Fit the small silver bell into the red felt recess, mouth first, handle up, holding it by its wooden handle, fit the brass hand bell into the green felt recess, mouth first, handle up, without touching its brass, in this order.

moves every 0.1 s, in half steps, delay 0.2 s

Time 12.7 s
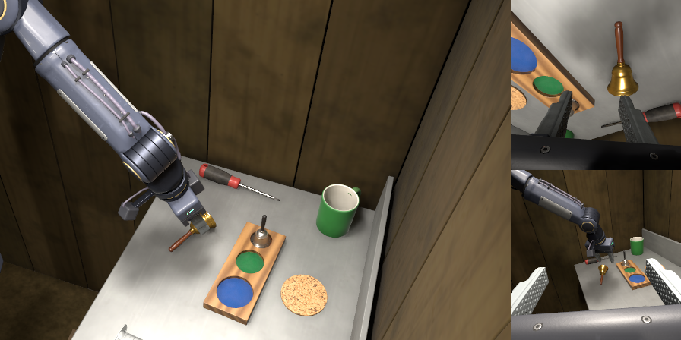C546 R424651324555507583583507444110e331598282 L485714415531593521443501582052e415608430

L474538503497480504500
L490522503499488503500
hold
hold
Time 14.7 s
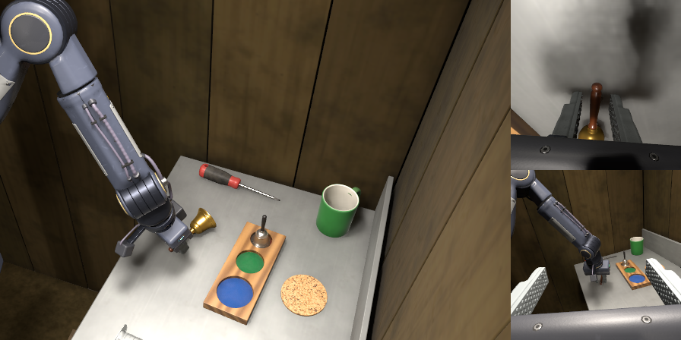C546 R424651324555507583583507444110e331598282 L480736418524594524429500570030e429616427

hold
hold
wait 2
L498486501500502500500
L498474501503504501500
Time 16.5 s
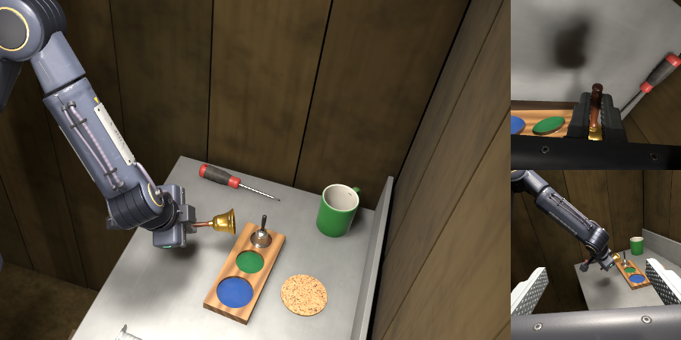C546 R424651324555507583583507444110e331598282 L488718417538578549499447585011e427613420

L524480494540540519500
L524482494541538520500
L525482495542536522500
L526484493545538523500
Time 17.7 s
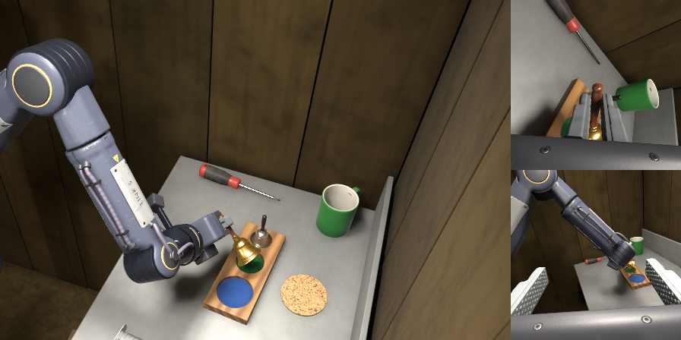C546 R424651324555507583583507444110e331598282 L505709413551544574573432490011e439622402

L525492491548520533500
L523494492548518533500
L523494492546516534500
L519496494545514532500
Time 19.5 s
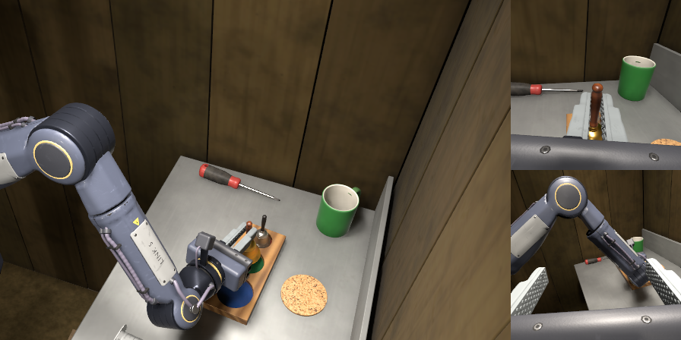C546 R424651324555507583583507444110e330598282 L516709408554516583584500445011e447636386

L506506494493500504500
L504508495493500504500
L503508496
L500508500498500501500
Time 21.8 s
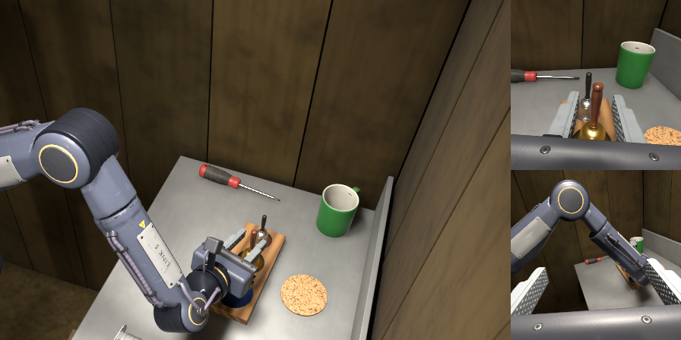C546 R424651324555507583583507444110e330598282 L517712406553522582584500446036e447637386

L475430464500500500520
L479424471
L485430481500500500519
L488442486
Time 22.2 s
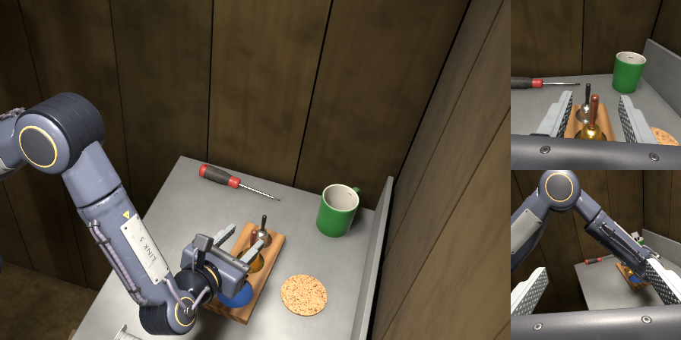C546 R424651323555507583583507444110e331598282 L513699399553522582584500445056e442628386

L492460493
hold
L498494501
hold
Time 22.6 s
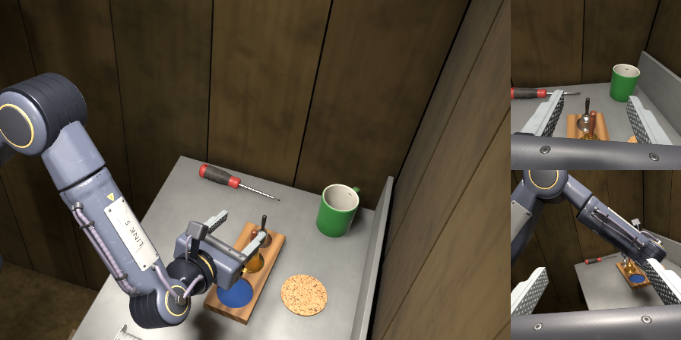C546 R424651323555507583583507444110e331598282 L511691397553522582584500445070e438623387

hold
hold
hold
hold
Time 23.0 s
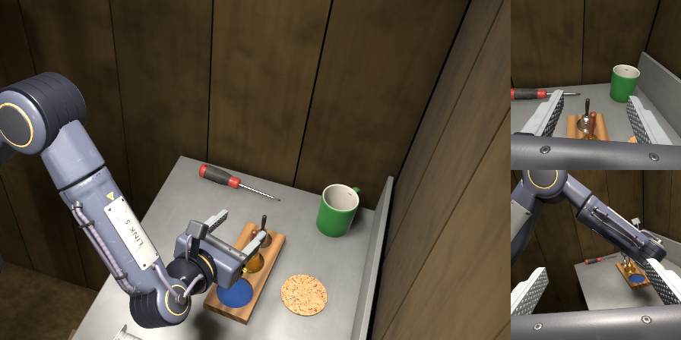C546 R424651323555507583583507444110e331598282 L511691397553522582584500445070e438623387

hold
hold
hold
hold
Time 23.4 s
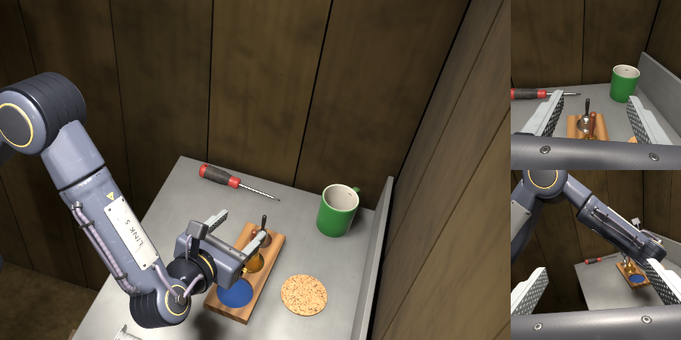C546 R424651323555507583583507444110e331598282 L511691397553522582584500445070e438623387

done
